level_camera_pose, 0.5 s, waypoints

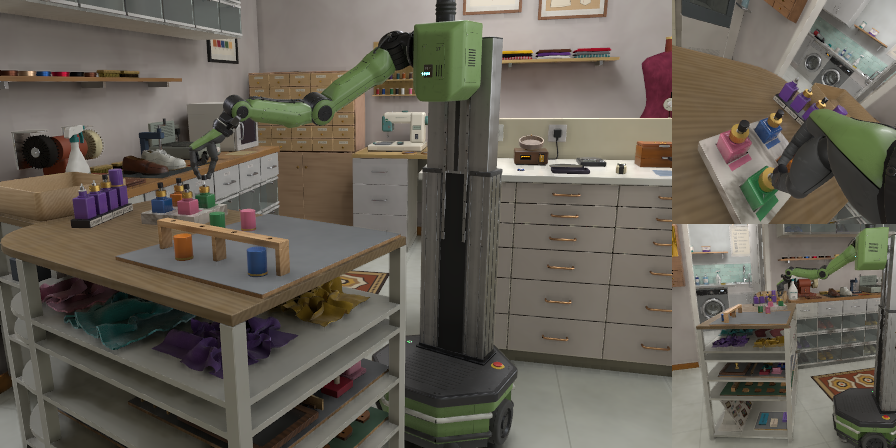R -399 251 1687, -2 100 -6, -99 -3 -14, 4, tips 15 33 124, 16 58 125, 6 45 63, -10 43 56. Base. Camera 1260, 0 24 97, 100 2 0
R400563672498600494401497486004t500500500i500500500m500500500r500500500 B500500500

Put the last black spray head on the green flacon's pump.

R400564672498600494401498486000t501509498i502491497m500499501r500499501
